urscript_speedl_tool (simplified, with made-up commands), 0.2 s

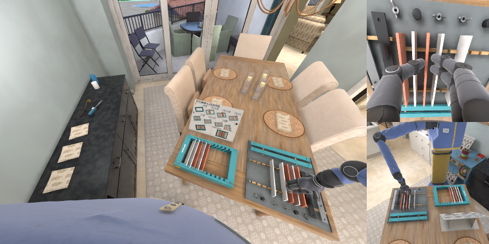R 708 900 193, -4 100 2, -93 -5 36, 12, tips 0 -18 177, 15 17 178, -15 17 178. Base. Camera 975, -1 76 65, 100 1 0

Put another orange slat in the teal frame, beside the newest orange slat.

speedl(in_tool([0.002, -0.001, 0.051, 0.03, -0.01, 0.04]), a=5)
rq_move(239)
set_thumb([0.000, 0.012, 0.000])
set_index([0.000, -0.012, 0.000])
set_middle([0.000, -0.010, 0.001])
set_base([0.000, 0.000, 0.00])
